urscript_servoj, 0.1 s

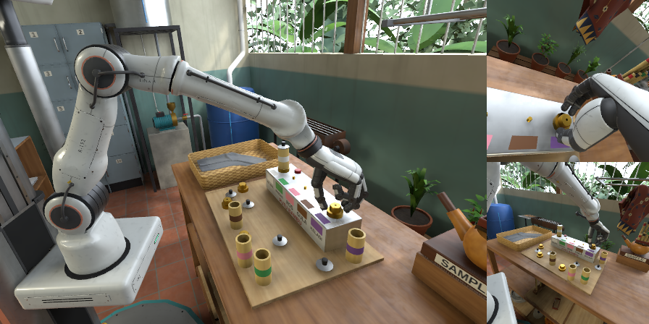R joints -5 21 95 -20 32 10, 746 58 133, 0 0 -100, 100 -7 0, 39, tips 21 36 177, 33 97 178, 9 97 178, -14 57 94, -31 56 84. Torso joints 434. Base. Camera 518 -566 568, -3 91 -42, 100 0 -7
servoj([-0.0851, 0.3733, 1.6531, -0.3528, 0.5563, 0.1699])
rq_move(181)
set_thumb([0.021, 0.036, 0.177])
set_index([0.033, 0.097, 0.178])
set_middle([0.009, 0.097, 0.178])
set_ring([-0.014, 0.057, 0.094])
set_little([-0.031, 0.056, 0.084])
set_torso([0.434])
set_base([0.000, 0.000, 0.0000])

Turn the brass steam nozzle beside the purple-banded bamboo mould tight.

servoj([-0.0365, 0.3800, 1.6427, -0.0417, 0.5426, -0.2740])
rq_move(182)
set_thumb([0.021, 0.036, 0.176])
set_middle([0.009, 0.097, 0.177])
set_base([0.000, 0.000, -0.0002])
